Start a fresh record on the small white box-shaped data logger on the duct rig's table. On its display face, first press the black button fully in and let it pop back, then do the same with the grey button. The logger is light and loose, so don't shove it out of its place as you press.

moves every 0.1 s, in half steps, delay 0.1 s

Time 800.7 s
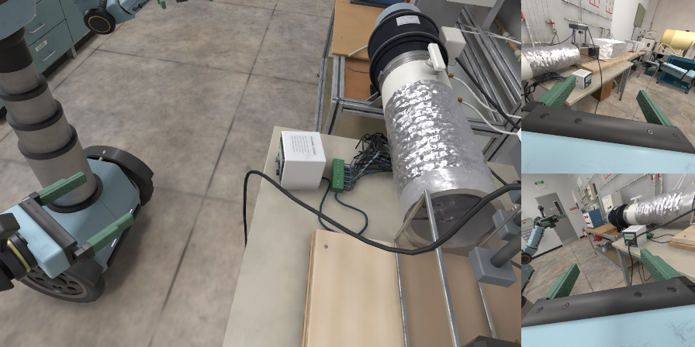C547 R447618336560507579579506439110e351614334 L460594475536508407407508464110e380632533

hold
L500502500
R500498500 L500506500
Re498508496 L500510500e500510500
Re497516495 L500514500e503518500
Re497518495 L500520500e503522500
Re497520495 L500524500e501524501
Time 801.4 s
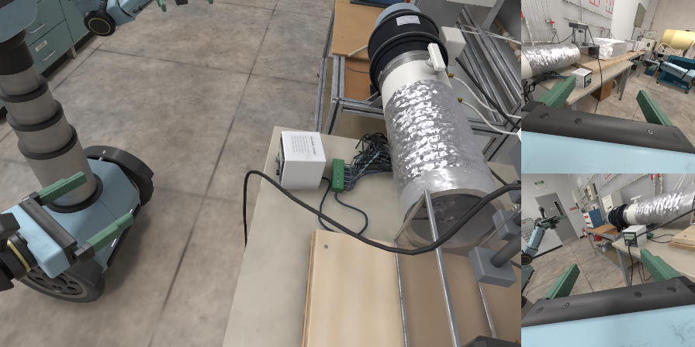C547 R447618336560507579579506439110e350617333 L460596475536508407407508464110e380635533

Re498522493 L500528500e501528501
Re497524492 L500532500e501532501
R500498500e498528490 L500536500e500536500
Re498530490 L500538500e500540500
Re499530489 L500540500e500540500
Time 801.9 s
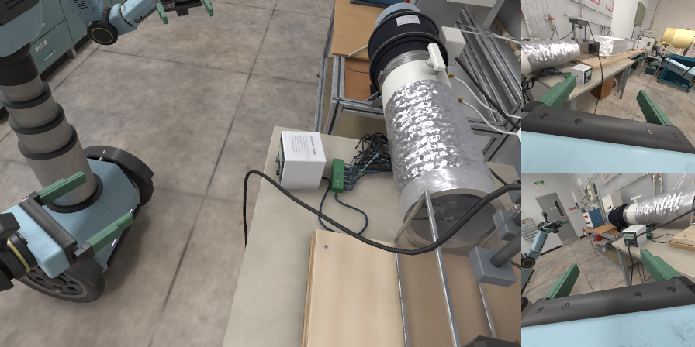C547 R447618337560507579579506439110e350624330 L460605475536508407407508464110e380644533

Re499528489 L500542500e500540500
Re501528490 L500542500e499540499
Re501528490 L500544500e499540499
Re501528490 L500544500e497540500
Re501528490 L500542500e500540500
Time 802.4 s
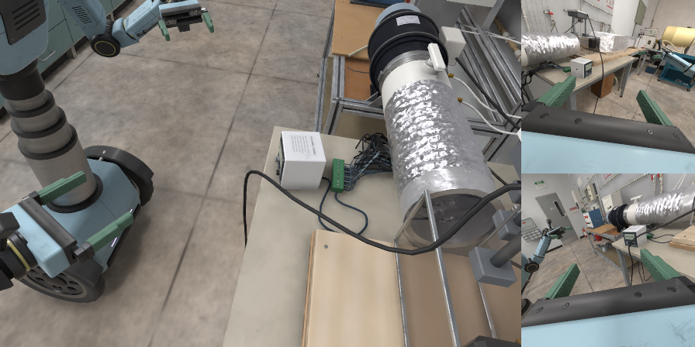C547 R447618336560507579579506439110e350632328 L460617475536508407407508464110e379655533

Re502528489 L500540500e500540500
Re502526489 L500538500e501540501
Re504526490 L500534500e504540501
Re504526490 L500532500e504538501
Re502522491 L500530500e503532500
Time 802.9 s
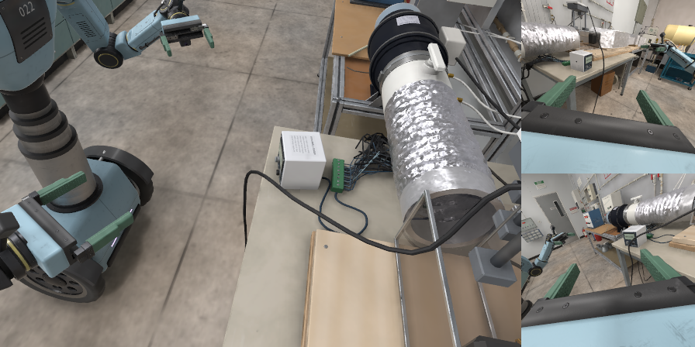C547 R447618336560507579579506439110e351637325 L460627475536508407407508464110e379664533

R500500500e503516494 L500524500e501526501
R500502500e501514496 L500520500e500520500
Re501510496 L500516500e500516500
L500510500e500510500
L500506500
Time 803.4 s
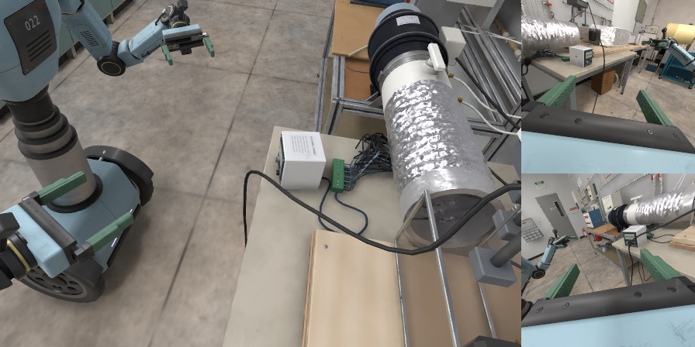C547 R447618336560507579579506439110e351642323 L460633475536508407407508464110e380672533

L500502500
hold
hold
R513506512492500500500
R528512525482500500500
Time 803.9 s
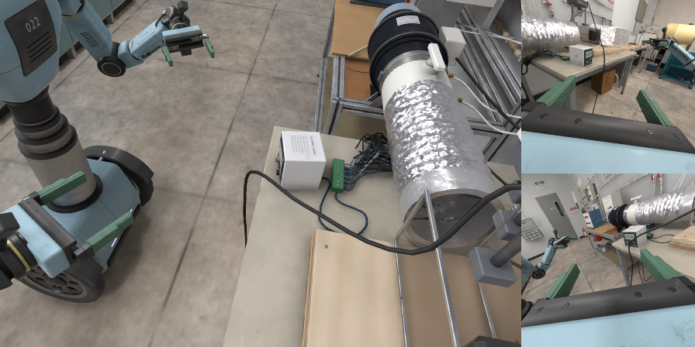C547 R448619337560509579579505439110e352642323 L460634475536508407407508464110e380672533

R543514536472500499500
R552518541465500501500
R555518544462500501500
R558516544462500498500
R557514541462500498500
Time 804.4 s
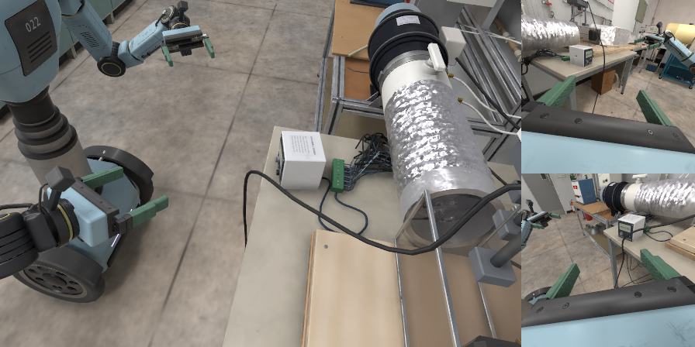C547 R461623348560533573580485441110e362636321 L460634475536508407407508464110e380672533

R559514539462502498500
R559512539462502498500
R559512539462500498500
R560510541462500498500
R562508539460500499500
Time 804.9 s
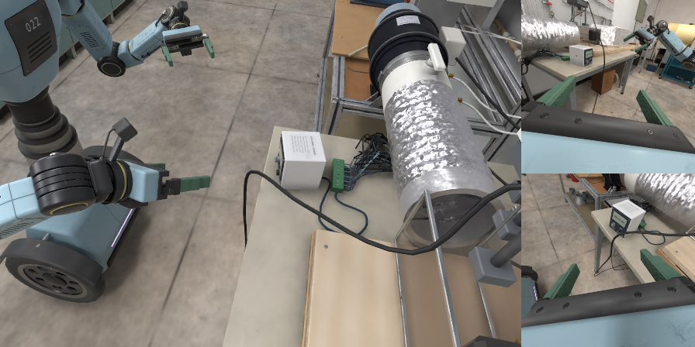C547 R478626360561556557579463451110e378630324 L460634475536508407407508464110e380672533

R562506539462502501500
R562506539463502499500
R562506542463500499500
R562506542462500501500
R562506542462502501500
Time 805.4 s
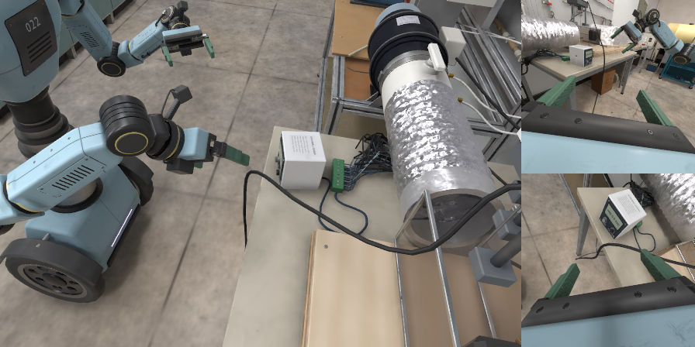C547 R495628371561572533579448467110e397623334 L461634475536508407407508464110e380672533

R562504542460502499500
R560506541462502498500
R560506541463502499500
R559506536463502499500
R556506534462500498500
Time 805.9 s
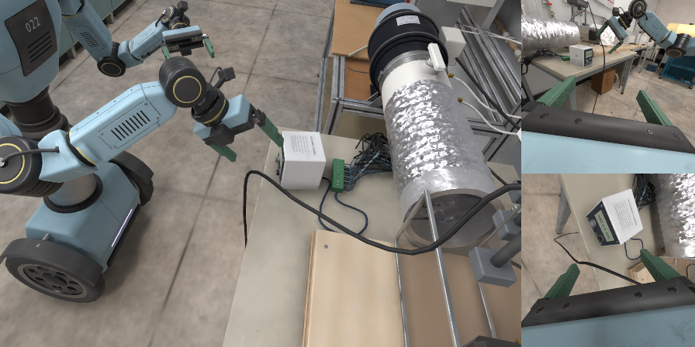C547 R511630382562579505578439487110e414613351 L461634475536508407407508464110e380672533

R550506528466500496500
R542506522471502496500
R531504514479502497500
R519502509486500498500
R510500504493500499500
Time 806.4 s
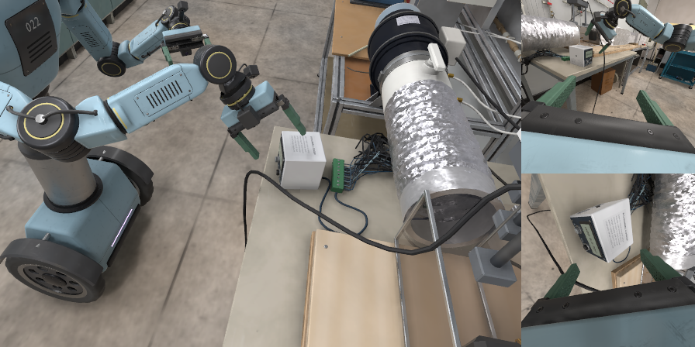C547 R521631387564576485577436502110e421608365 L460634475536508407407508464110e380672533

R504502501496500499500
R501502501
hold
hold
R517526496500500503500
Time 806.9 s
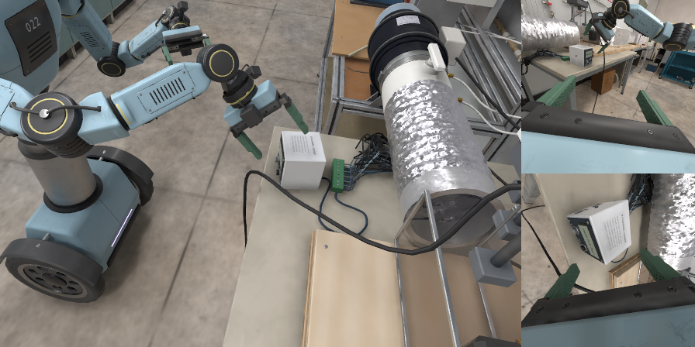C547 R522631387564575484576435503110e421607366 L460634475536508407407508464110e380672533

R534552493500500506500
R539560492499498507500
R537550495500498506500
R531532498
R523514502
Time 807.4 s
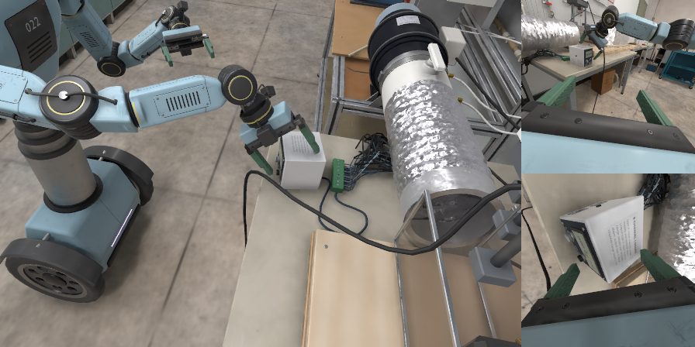C547 R531644386560578484579439504110e424605381 L461634475536508407407508464110e380672533

R513510501
R507512501498500496500
R507516501501500493500
R508518500501500493500
R507518498
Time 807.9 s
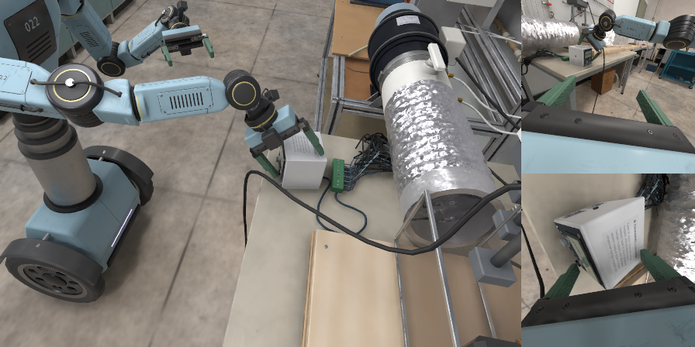C547 R533644386563576484577437504110e425605383 L460633475536508407407508464110e380671533

hold
hold
R499504499500500503500
R489494501499500507500
R484488509
R484486524
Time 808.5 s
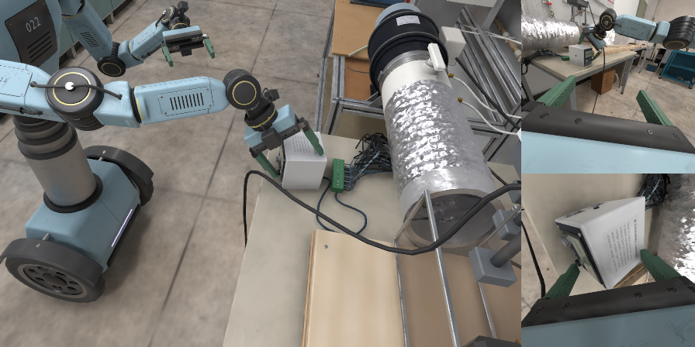C547 R531644386561578484579439504110e424605380 L461634475536508407407508464110e380672533

R489494536
R494500543
R501504538
R507506528
R515506513
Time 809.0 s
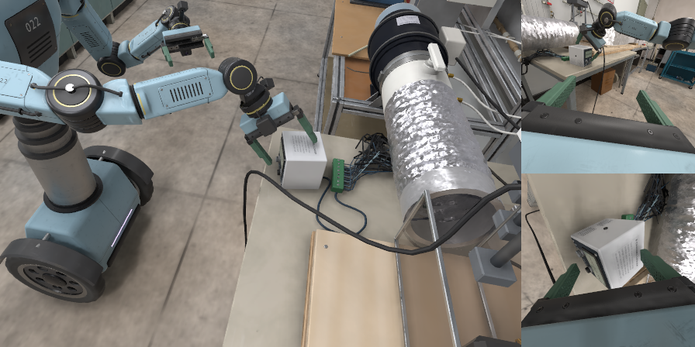C547 R530643396561578484579439504110e425605385 L460634475536508407407508464110e380672533

R517506505
R511510502501500499500
R507514501501500496500
R507516498501500493500
R507518498500500494500
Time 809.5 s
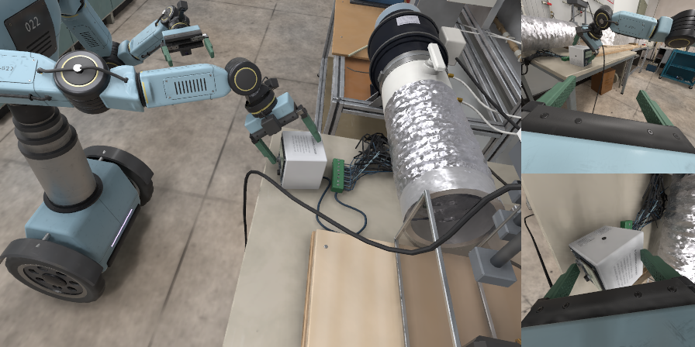C547 R532644397562577484578438504110e425603390 L460633475536508407407508464110e380671533

R508518497
R507518498500500497500
hold
R507518498
hold
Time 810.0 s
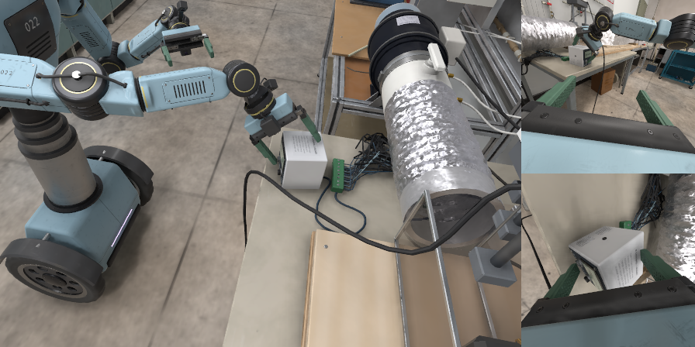C547 R532644397563576484577436504110e425604389 L460633475536508407407508464110e380671533

hold
R497506497500500503500
R486490498500500506500
R470470500
R459450504
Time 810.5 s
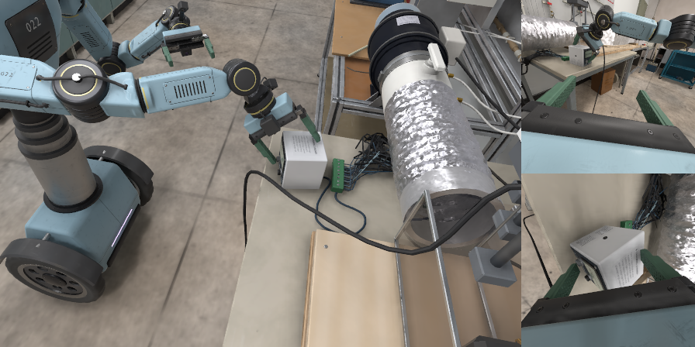C547 R530643397561578484579439504110e425605383 L461634475536508407407508464110e380672533

R446442506500500497500
R438438509500500494500e486514431
R434442508500500494500e484510440
R437448508500500494500
R448464504
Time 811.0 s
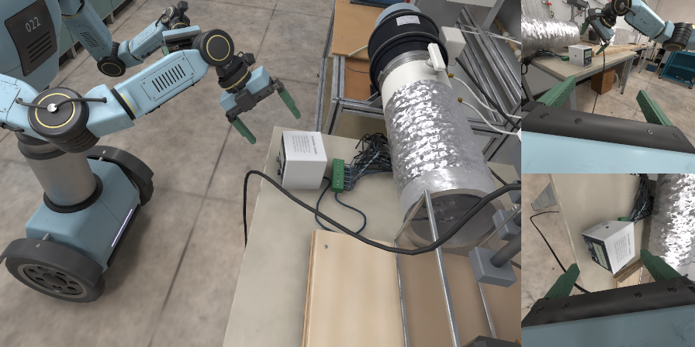C547 R517629399564575484576436504110e422607368 L460634475536508407407508464110e380671533

R463480505500502497500
R482490502
hold
hold
hold
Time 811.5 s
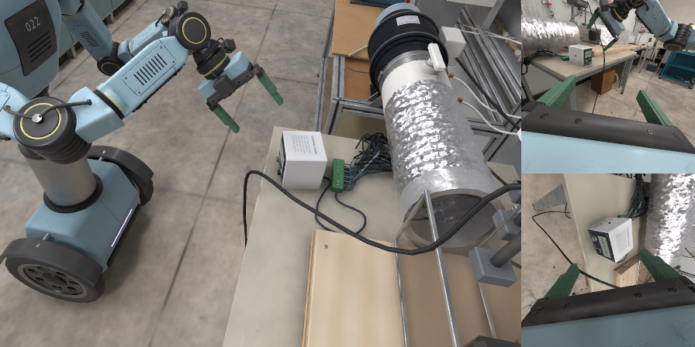C547 R508623400566573484575434503110e420607362 L460634475536508407407508464110e380671533

hold
hold
hold
hold
hold
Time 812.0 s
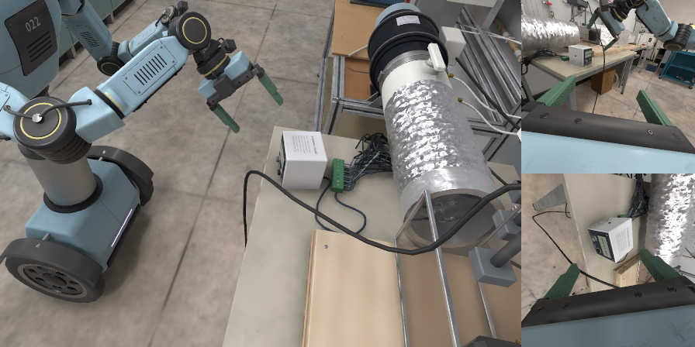C547 R508623400566573484575434503110e420607362 L460634475536508407407508464110e380671533

hold
hold
hold
hold
hold
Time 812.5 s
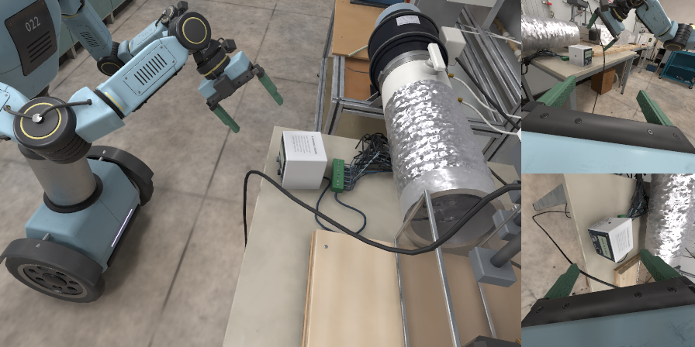C547 R508623400566573484575434503110e420607362 L460634475536508407407508464110e380671533

done
